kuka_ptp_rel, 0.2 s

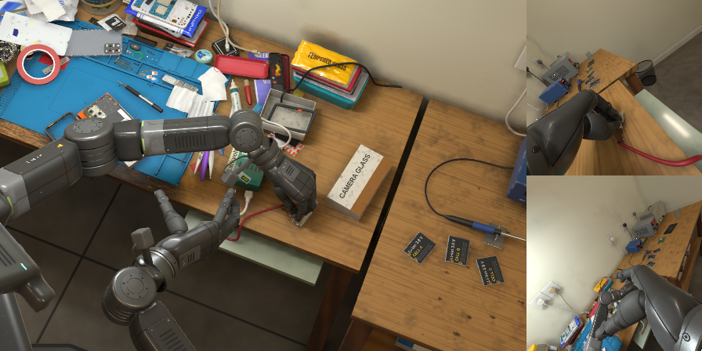R joints 118 27 -77 127 -134 75 -19, 454 84 373, 31 89 -33, 93 -36 -8, 96, tips 15 -12 123, 21 106 124, 4 106 125, -13 107 122, -28 104 102. L joints 73 26 -53 54 92 -57 -41, 689 132 15, 5 -24 -97, -60 77 -22, 0, tips 14 -45 123, 21 -55 126, 4 -50 124, -12 -46 122, -28 -49 109. Torso joints 173. Camera 253 -502 1685, 22 40 -89, 92 -40 5

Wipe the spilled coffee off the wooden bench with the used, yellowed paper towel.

L: PTP_REL {A1 -0.47, A2 0.95, A3 0.18, A4 1.29, A5 0.02, A6 -0.08, A7 0.34}
